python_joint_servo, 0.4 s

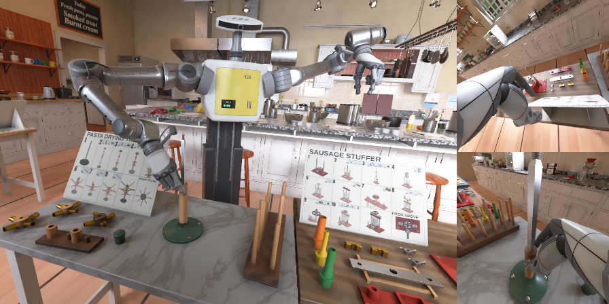R joints 30 86 -59 117 -125 18 -113, 481 -279 158, 0 51 -86, 100 0 1, 11, tips 15 31 134, 16 68 135, 7 48 68, -11 47 60. L joints 93 121 -75 122 -79 65 -156, 427 421 504, 0 0 -100, -100 0 0, 24, tips 14 -23 134, 17 -78 135, 7 -47 80, -11 -43 71. Torso joints 791. Base. Camera 1129 -313 471, -93 26 -27, 26 97 6
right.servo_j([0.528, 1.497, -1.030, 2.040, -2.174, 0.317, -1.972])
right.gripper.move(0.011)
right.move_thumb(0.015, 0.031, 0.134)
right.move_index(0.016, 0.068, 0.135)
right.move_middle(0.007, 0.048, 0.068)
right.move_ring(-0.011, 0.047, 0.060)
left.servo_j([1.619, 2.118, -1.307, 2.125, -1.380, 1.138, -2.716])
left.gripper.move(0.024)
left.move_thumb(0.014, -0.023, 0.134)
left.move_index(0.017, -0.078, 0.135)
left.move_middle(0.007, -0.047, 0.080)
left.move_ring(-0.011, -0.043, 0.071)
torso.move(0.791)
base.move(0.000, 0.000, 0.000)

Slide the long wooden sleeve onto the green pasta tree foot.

right.servo_j([0.503, 1.473, -1.018, 2.024, -2.211, 0.320, -1.960])
right.gripper.move(0.000)
right.move_thumb(0.014, 0.053, 0.127)
right.move_index(0.020, 0.047, 0.128)
right.move_ring(-0.011, 0.046, 0.061)
left.move_index(0.016, -0.079, 0.135)
left.move_middle(0.007, -0.047, 0.081)
